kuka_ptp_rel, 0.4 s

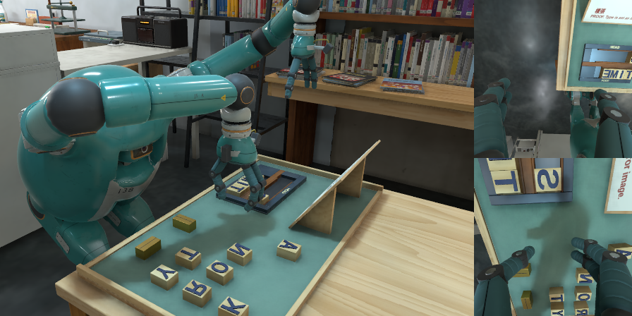R joints 145 57 -91 99 111 -86 71, 519 -66 815, 1 0 -100, 100 1 1, 57, tips 0 -38 145, 12 36 147, -12 36 147. L joints 160 94 -89 98 -63 115 -48, 464 340 974, 0 0 -100, 0 -100 0, 126, tips 0 75 145, 12 -74 147, -12 -74 147. Torso joints 229. Base. Camera 953 -725 1242, -51 77 -39, 83 56 1

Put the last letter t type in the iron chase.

R: PTP_REL {A1 -2.00, A2 15.77, A3 -0.82, A4 5.92, A5 -1.23, A6 -2.03, A7 -11.35}
R: GRIP(57.5)
L: PTP_REL {A1 0.14, A2 -0.01, A3 0.07, A4 -0.09, A5 0.03, A6 0.16, A7 0.00}
SET_torso({t1 -1.0})
